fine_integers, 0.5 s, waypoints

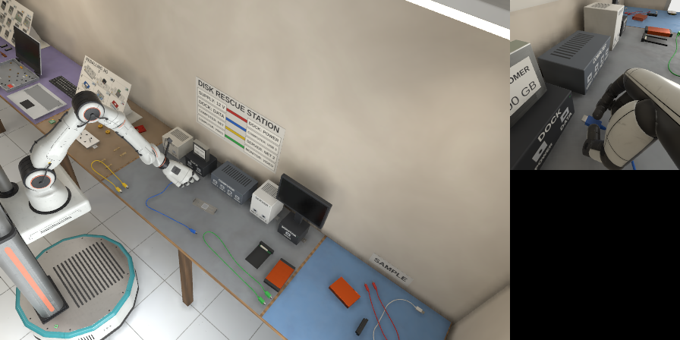R 695 -180 31, 51 13 -85, 21 -98 -2, 2, tips 25 51 154, 26 83 156, 9 64 89, -15 62 79, -31 60 72. Base. Camera -83 -1258 1550, 52 44 -73, 72 -69 11
69454,-18048,3094,-29348,-3098,-8234,164,2484,5074,15418,2621,8324,15643,917,6412,8860,-1471,6177,7904,-3150,5956,7181,0,0,0

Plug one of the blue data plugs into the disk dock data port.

71985,-17419,3094,-29816,-3316,-6272,0,2837,6670,14621,2869,6875,14843,917,6411,8817,-1483,6195,7923,-3067,5920,7226,-5,-1,0
